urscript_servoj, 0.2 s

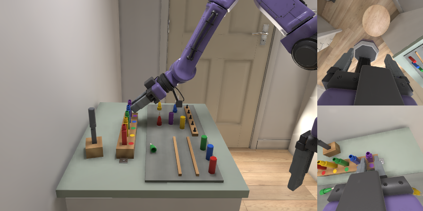R joints 160 41 -42 114 -25 29 -15, 441 -629 73, 64 -43 -64, -55 -83 0, 26. L joints 142 -4 40 91 -5 -69 67, 475 -8 165, 0 0 -100, 0 -100 0, 94. Torso joints 694. Camera 834 57 421, -54 -74 -40, -82 58 3
servoj([2.7900, 0.7095, -0.7316, 1.9939, -0.4288, 0.5027, -0.2624]) # right
rq_move(185) # right
servoj([2.4837, -0.0666, 0.6915, 1.5848, -0.0870, -1.2091, 1.1677]) # left
rq_move(0) # left
set_torso([0.694])

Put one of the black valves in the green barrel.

servoj([2.8793, 0.5616, -0.7945, 2.1207, -0.4814, 0.3518, -0.0985]) # right
servoj([2.4832, -0.0661, 0.6908, 1.5860, -0.0883, -1.2068, 1.1669]) # left
